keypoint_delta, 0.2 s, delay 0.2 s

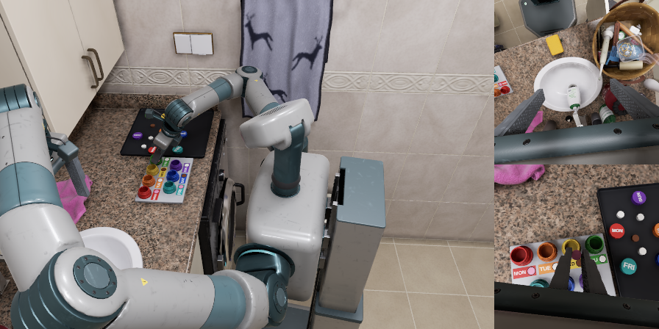R -339 956 1094, -44 88 17, 35 -1 93, 18. L -377 618 532, 0 100 0, -22 0 -98, 128. Base. Camera 1918, -1 67 74, 100 1 0

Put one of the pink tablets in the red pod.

R476508416505500467482501460 L500500500500500500500500500 B500500500
